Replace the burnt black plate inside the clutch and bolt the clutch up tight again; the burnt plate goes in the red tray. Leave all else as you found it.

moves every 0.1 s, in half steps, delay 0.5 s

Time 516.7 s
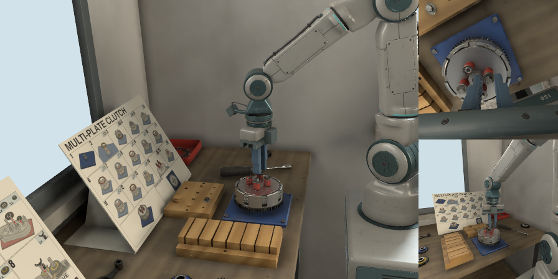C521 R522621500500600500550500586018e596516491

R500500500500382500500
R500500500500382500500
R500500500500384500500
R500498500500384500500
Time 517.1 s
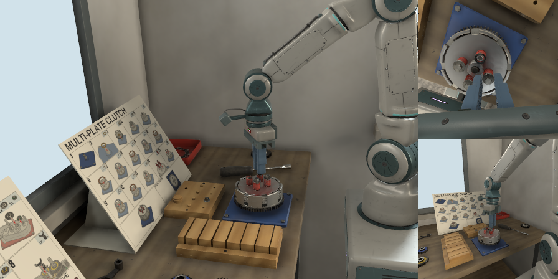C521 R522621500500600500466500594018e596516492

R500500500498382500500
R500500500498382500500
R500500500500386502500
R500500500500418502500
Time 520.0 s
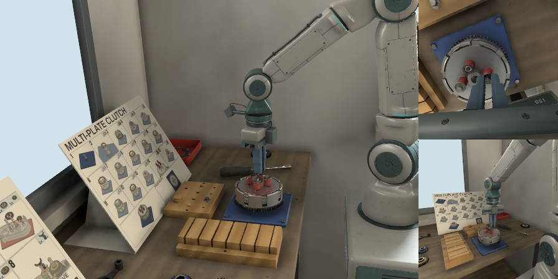C521 R522621500500600500561500579009e596516491

R500500498500616500500
R500500500500616500500
R500500500500618500500
R500500500500616500500
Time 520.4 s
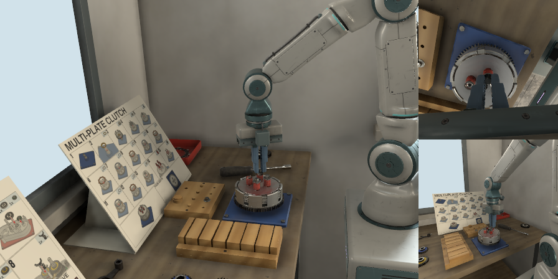C521 R522621500500600499600500505009e596516491

R500500500500582498500
R500500500500536498500
hold
hold
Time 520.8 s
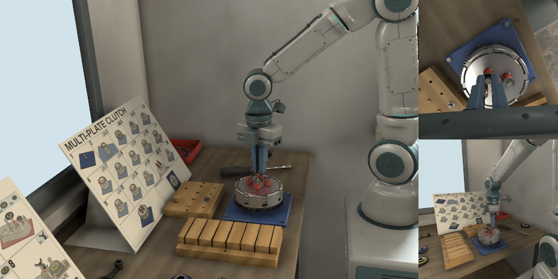C521 R522621500500600499568500426009e596516491

R500500500500500500510
R500500500500500500509
hold
hold
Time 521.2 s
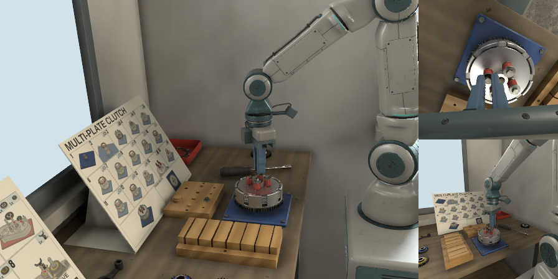C521 R522621500500600499526499403009e596516491

R500500500500498500500
R500500500500464500500
R500500500500418500500
R500500500500392500500
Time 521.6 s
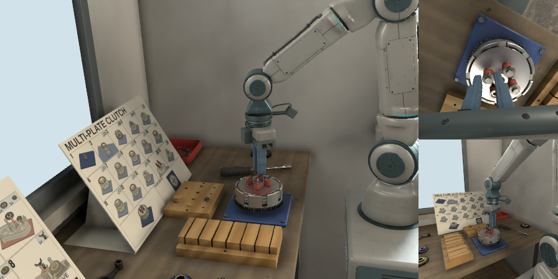C521 R522621500500600499525499403018e596516491

R500500500500384500500
R500498500498382500500
R500498500498384500500
R500500500500384500500
R500500500500382500500
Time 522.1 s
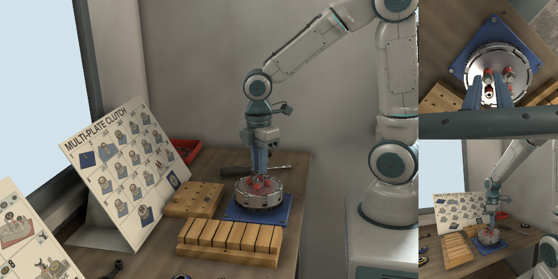C521 R522621500500600500561500421018e596516491

R500500500498382500500
R500500500498384500500
R500500500500384500500
R500500500500382500500
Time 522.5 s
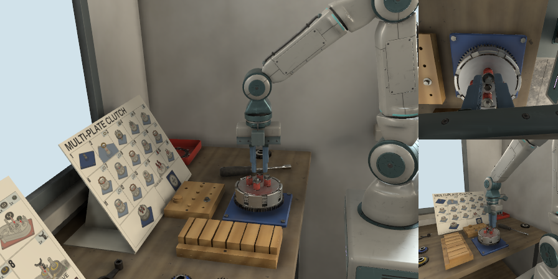C521 R522621500501600499600499495018e596516491

R500500500500382500500
R500500500498384500500
R500500500498384500500
R500500502500384500500
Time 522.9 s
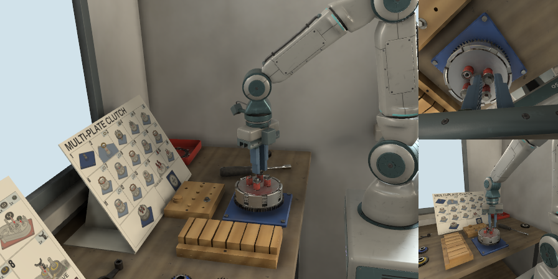C521 R522621500501600500568500573018e595516491

R500500502500382502500
R500500500500382500500
R500500500500384500500
R500500500498384500500
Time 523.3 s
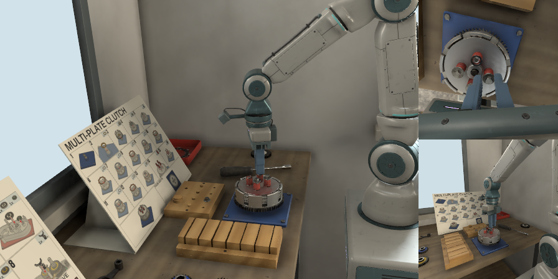C521 R522621500501600500487500599018e595516491

R502500500498382500500
R500500500500382500500
R500500500500384502500
R500500500500384502500
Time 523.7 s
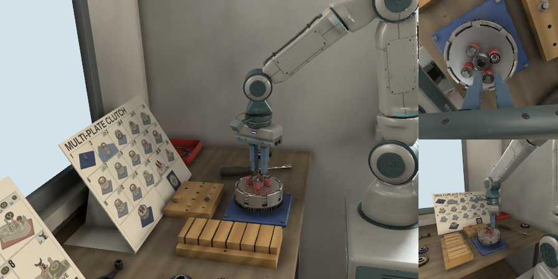C521 R522621500500600501416500554018e596516491

R500498500500418500500
R500500500500464500482
R500500500
hold
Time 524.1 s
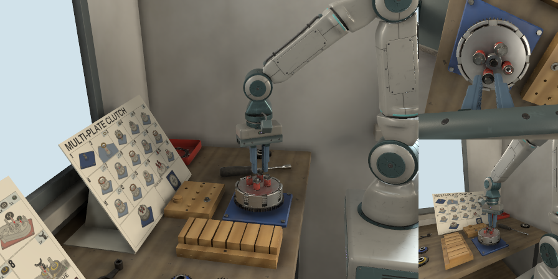C521 R522621500500600500405500470018e596516491

hold
R500500500500502500500
R500500500500536500500
R500500500500582500500
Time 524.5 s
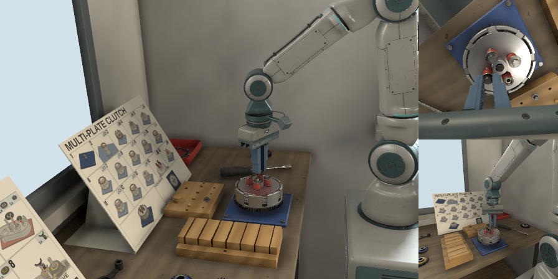C521 R522621500499600500430500429009e596516491

R500500500500608500500
R500500500500616500500
R500500500500618500500
R500500500500616498500
R500500500500616498500
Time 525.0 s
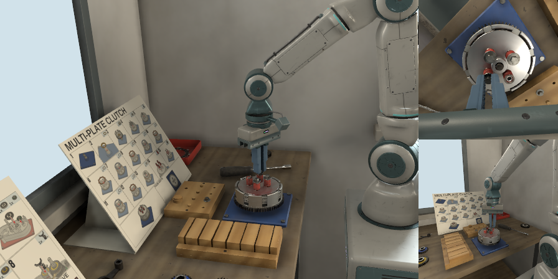C521 R522621500499600500417499444009e596516491

R500500500500618500500
R500500500500618500500
R500500500500616500500
R500500500500616500500
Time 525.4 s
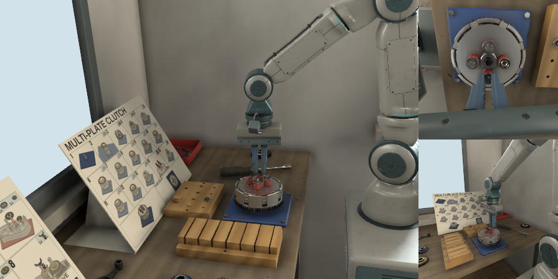C521 R522621500499600501403499526009e596516491

R500500500502618500500
R500500500500618498500
R500500500500616500500
R500500500500616500500
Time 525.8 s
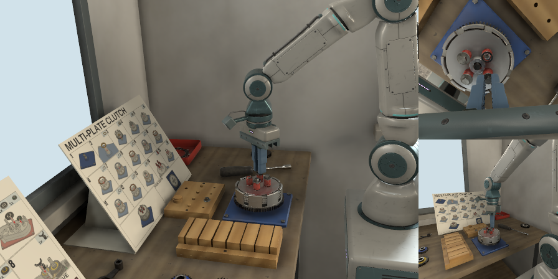C521 R522621500500600500458500591009e596516491

R500500500500618500500
R500500500500618500500
R500500500502616500500
R500500500500616500500
